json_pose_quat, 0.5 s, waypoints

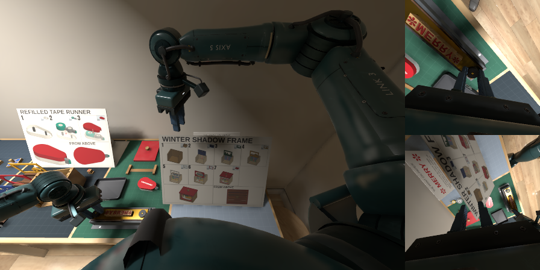R 452 -51 341, 0 0 -100, -83 56 0, 26. L 385 305 60, 0 0 -100, -27 96 0, 24. Base. Head -17 43. Camera 109 -24 608, 70 -21 -68, -29 -96 0
{"right": {"position": [0.452, -0.051, 0.341], "rotation": [0.001, -0.468, 0.884, 0.002], "gripper": 0.026}, "left": {"position": [0.385, 0.305, 0.060], "rotation": [0.000, -0.134, 0.991, -0.001], "gripper": 0.024}, "base": [0.000, 0.000, 0.000], "head": [-0.295, 0.751]}

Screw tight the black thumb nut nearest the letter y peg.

{"left": {"rotation": [0.000, -0.081, 0.997, -0.001], "gripper": 0.013}}
